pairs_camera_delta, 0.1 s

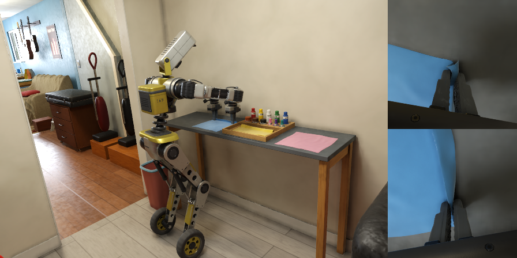R 285 -51 2094, 8 96 28, 76 -24 61, 7. L 164 -81 2232, 7 96 28, 76 -23 61, 9. Base. Camera 598, -9 -95 -29

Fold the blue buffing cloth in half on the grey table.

R: position x=-2 y=+3 z=-2 rotation rx=-0.6 ry=+0.0 rz=+0.3 grip=+1 | L: position x=-2 y=+3 z=-1 rotation rx=-0.1 ry=-0.1 rz=+0.1 grip=-2 | base forward=+0 left=+0 turn_left=+0.0
